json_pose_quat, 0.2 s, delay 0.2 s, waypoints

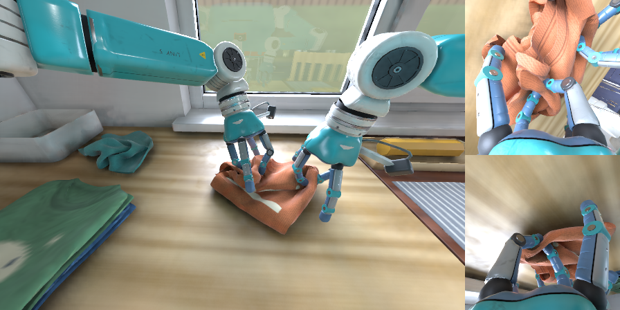R 408 -152 30, 5 16 -98, -3 99 16, 0, tips 0 -8 122, 76 0 122, 0 6 119, -76 0 122. L 435 -50 36, -39 -32 -86, -11 -91 39, 1, tips 0 9 121, 75 0 122, 0 -5 119, -83 0 119. Base. Head 0 35. Camera 165 0 268, 82 0 -57, 0 -100 0
{"right": {"position": [0.408, -0.152, 0.030], "rotation": [0.027, -0.011, 0.996, 0.082], "gripper": 0.000, "thumb": [0.000, -0.008, 0.122], "index": [0.076, 0.000, 0.122], "middle": [0.000, 0.006, 0.119], "ring": [-0.076, 0.000, 0.122]}, "left": {"position": [0.435, -0.050, 0.036], "rotation": [0.187, 0.960, -0.093, -0.187], "gripper": 0.001, "thumb": [0.000, 0.009, 0.121], "index": [0.075, 0.000, 0.122], "middle": [0.000, -0.005, 0.119], "ring": [-0.083, 0.000, 0.119]}, "base": [0.000, 0.000, 0.000], "head": [0.002, 0.612]}

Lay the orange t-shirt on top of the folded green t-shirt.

{"right": {"rotation": [0.027, -0.013, 0.996, 0.083], "thumb": [0.000, 0.010, 0.109], "middle": [0.000, -0.015, 0.104], "ring": [-0.077, 0.000, 0.122]}, "left": {"position": [0.434, -0.049, 0.038], "rotation": [0.186, 0.960, -0.093, -0.189], "gripper": 0.000, "thumb": [0.000, -0.008, 0.110], "index": [0.076, 0.000, 0.122], "middle": [0.000, 0.017, 0.102], "ring": [-0.085, 0.000, 0.117]}, "head": [0.002, 0.614]}
